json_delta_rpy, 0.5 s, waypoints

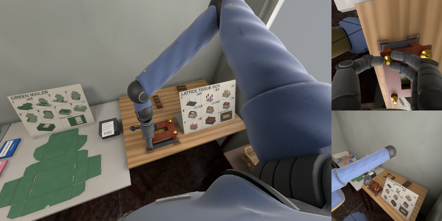R 499 -61 926, -1 0 -100, 97 -23 -1, 14, tips 0 -18 157, 15 19 160, -15 17 160. Base. Head -19 48. Camera 132 -30 1588, 63 -22 -75, -33 -94 0

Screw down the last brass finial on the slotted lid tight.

{"arm": {"position": {"x": 0.9, "y": 2.8, "z": -0.2}, "rotation": {"roll": 0.1, "pitch": -0.2, "yaw": -54.3}, "grip": 0.00, "thumb": {"thumb_x": 0.0, "thumb_y": 14.5, "thumb_z": -8.5}, "index": {"index_x": 0.0, "index_y": -15.2, "index_z": -7.5}, "middle": {"middle_x": 0.0, "middle_y": -14.4, "middle_z": -8.1}}}
